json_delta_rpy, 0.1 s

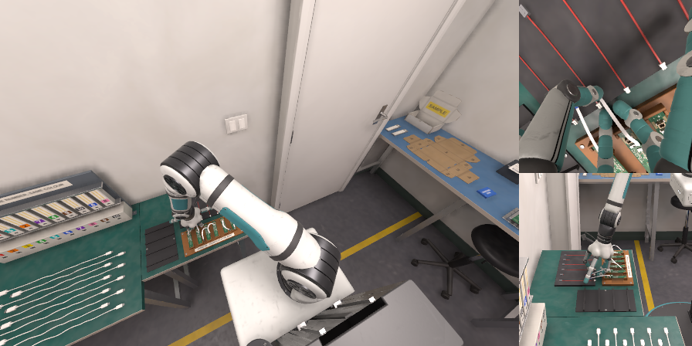R 526 303 819, 24 -1 -97, -97 2 -24, 20, tips 0 -18 146, 112 -36 129, 11 14 146, -11 15 146, -113 -37 129. Base. Camera 13 158 1731, 58 -26 -77, -40 -92 0

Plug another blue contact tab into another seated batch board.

{"arm": {"grip": 0.09, "thumb": {"thumb_x": 0.0, "thumb_y": -1.8, "thumb_z": -1.0}, "middle": {"middle_x": 1.0, "middle_y": 0.8, "middle_z": -1.0}, "ring": {"ring_x": -1.9, "ring_y": 1.9, "ring_z": -0.9}, "little": {"little_x": 1.7, "little_y": 0.7, "little_z": 1.8}}}
